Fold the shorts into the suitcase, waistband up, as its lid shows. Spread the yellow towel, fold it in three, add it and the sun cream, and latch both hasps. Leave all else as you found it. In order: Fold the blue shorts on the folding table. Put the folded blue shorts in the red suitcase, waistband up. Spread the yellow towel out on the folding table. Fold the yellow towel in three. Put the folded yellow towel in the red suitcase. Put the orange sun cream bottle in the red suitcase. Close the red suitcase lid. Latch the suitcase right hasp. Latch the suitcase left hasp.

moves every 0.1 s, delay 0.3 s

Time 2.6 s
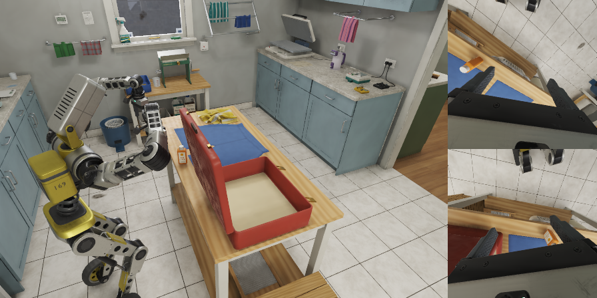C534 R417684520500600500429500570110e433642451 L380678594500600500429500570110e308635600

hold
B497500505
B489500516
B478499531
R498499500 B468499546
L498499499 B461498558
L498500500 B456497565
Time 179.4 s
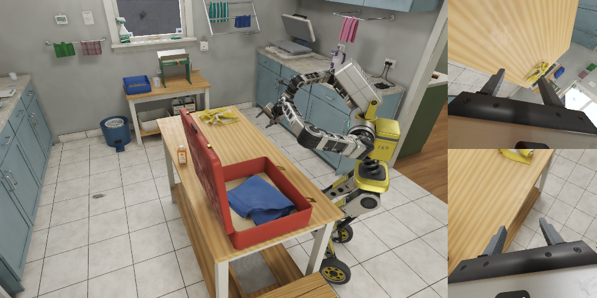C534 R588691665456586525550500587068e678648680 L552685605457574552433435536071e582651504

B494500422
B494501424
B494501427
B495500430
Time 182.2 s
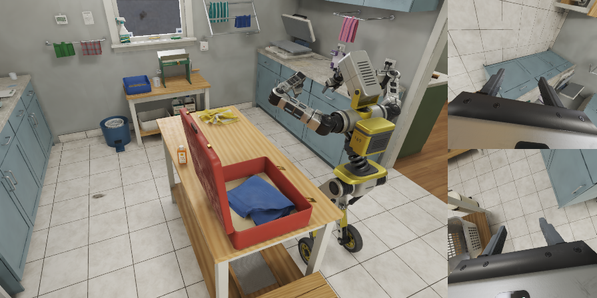C534 R682691726485586548596500529068e758648677 L614684707505574567476435572071e567651613

B566500500
B568500500
B570500499
B571500499
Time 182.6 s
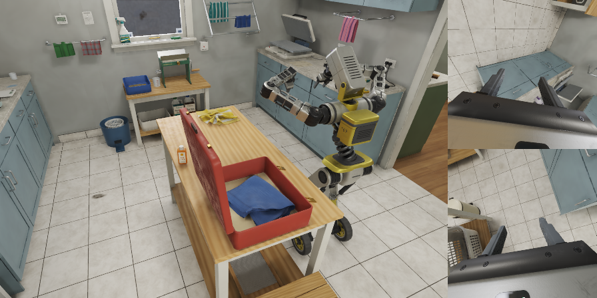C534 R674691749485586548596500529068e751648696 L606684730505574567476435572071e561651633

B571500500
B570500500
B570500500
B568500499
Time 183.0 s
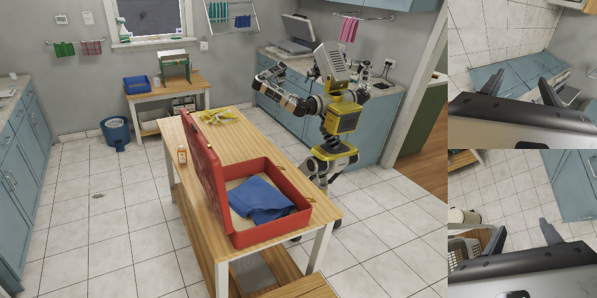C534 R662691783485586548596500529068e738648732 L594684764505574567476435573071e548651670

B566499499
B562500500
B559500500
B555500500
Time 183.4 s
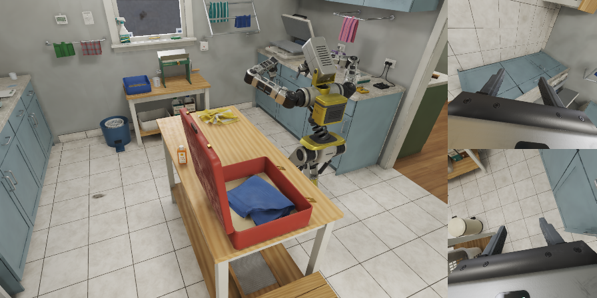C534 R654691808485587548596500529068e731648754 L586685789505574567476435573071e540651692

B550500500
B545500500
B539500500
B534500500
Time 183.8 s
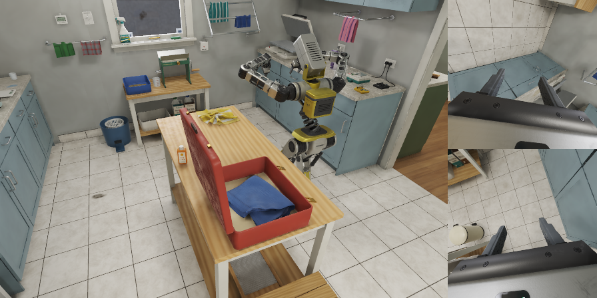C534 R645691832485587548596500529068e722648779 L577685814505574567476435573071e532651717

B528500499
B521500499
B514500500
B507500500
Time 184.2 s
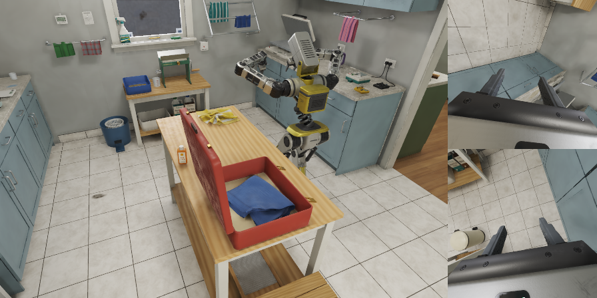C534 R639691850485587548596500529068e715648799 L571685831505574567476435573071e525651737

B502500502
B500500506
B501500512
B503500519
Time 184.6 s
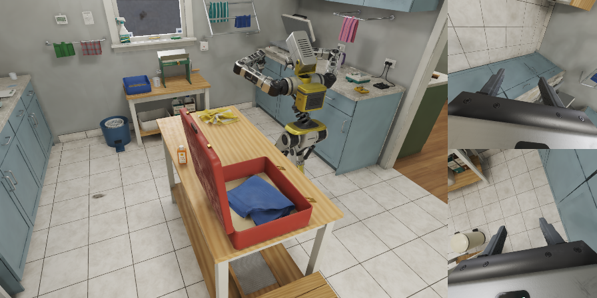C534 R638691853485587548596500529068e714648803 L570684834505574567476435573071e523651740

B504500526
R499500500 L499500500 B504500532
B505500537
B506500543
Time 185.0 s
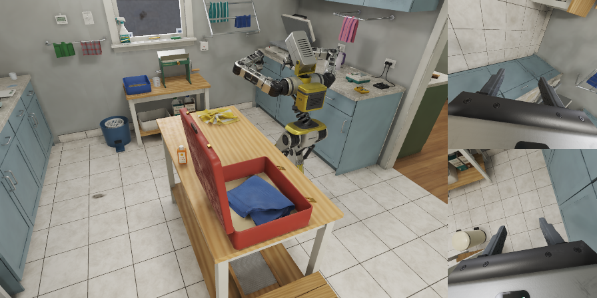C534 R630691854483586547594500534068e708648808 L563684831501574568472435571071e522651735

B506500549
R499500500 L499500500500499500500 B507501554
R499500500500499500500 L499500499 B508501558
R499500500 B508500563
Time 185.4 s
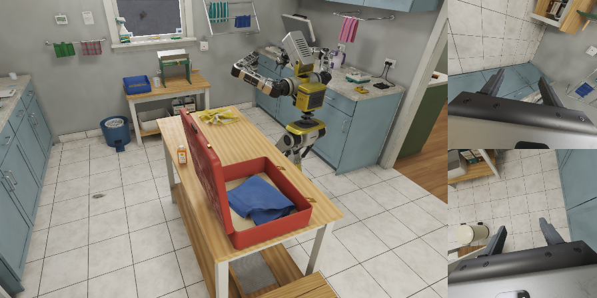C534 R610691853477587544589500546068e694648818 L547684822493574567463435567071e518651721

B508500567
B509501571
B510501574
B510501577
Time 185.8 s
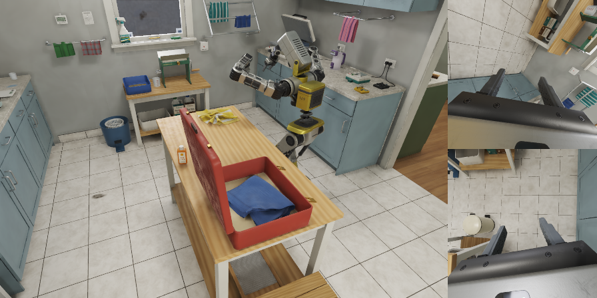C534 R585691849469587540579500561068e677648827 L527685808481574565452435559071e517651706

R500500500 B510501579
B510500580
L500500499 B510500582
R500500500 B510501583
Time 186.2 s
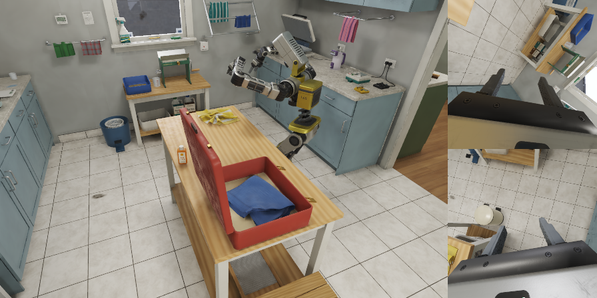C534 R548691834460587530561500579068e639648837 L503684780465574558438435545071e520651676

B511501583
B511501582
B511501582
B510501581
